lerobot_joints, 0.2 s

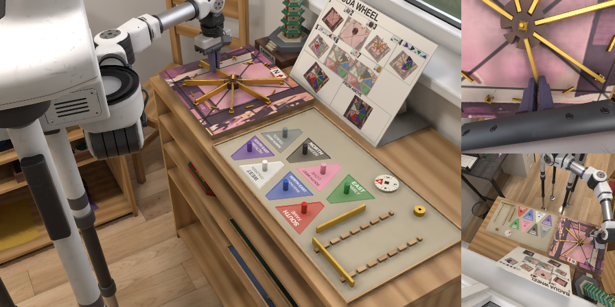R joints -89 86 88 61 95 90 91, 585 554 47, -1 -1 -100, -90 -45 1, 5. Torso joints 600. Base. Camera 243 -871 939, 19 74 -65, 96 -29 -4
{"j1.pos": -88.6, "j2.pos": 85.7, "j3.pos": 88.0, "j4.pos": 61.1, "j5.pos": 94.6, "j6.pos": 90.3, "j7.pos": 91.1, "grip.pos": 5, "t1.pos": 600.2, "forward.pos": 0.0, "left.pos": 0.0, "turn_left.pos": 0.0}

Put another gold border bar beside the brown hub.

{"j1.pos": -88.4, "j2.pos": 85.4, "j3.pos": 88.2, "j4.pos": 60.6, "j5.pos": 94.8, "j6.pos": 89.9, "j7.pos": 91.4, "grip.pos": 0, "t1.pos": 600.2, "forward.pos": -0.1, "left.pos": 0.0, "turn_left.pos": 0.0}
